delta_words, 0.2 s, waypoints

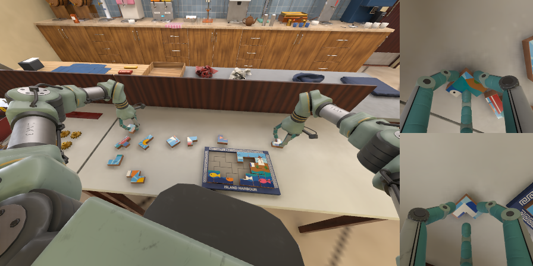R 426 542 432, 0 100 0, -100 0 -7, 42, tips 0 -29 146, 25 15 147, -25 14 146. L -388 560 547, 0 100 0, 86 0 -52, 30, tips 0 23 146, 20 -11 146, -21 -12 146. Base. Head 19 48. Camera 588, 0 75 66, 100 0 0

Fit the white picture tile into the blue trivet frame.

R right 0 close 1t500500500i500500500m500500500 L right 17 up 23 near 7 ccw 3 close 15t500489495i486508493m514508493 B500500500 E500500
